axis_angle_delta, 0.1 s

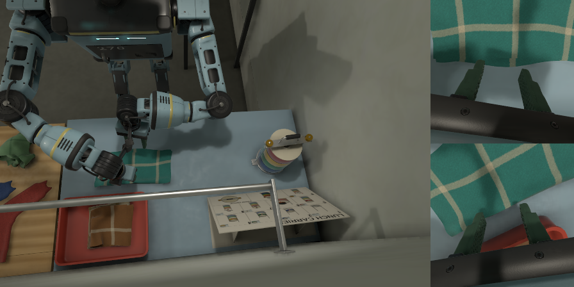R 550 -36 80, -9 7 -99, 29 96 4, 50. L 422 5 77, 23 -2 -97, -27 -96 -5, 50. Base. Camera 831 164 1106, -35 14 -93, 12 99 10

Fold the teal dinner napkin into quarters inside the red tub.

right position: 0.3 1.0 -1.2; rotation: -0.13 0.08 0.99 7.6
left position: 0.7 -1.1 -1.2; rotation: -0.21 -0.05 0.98 7.2
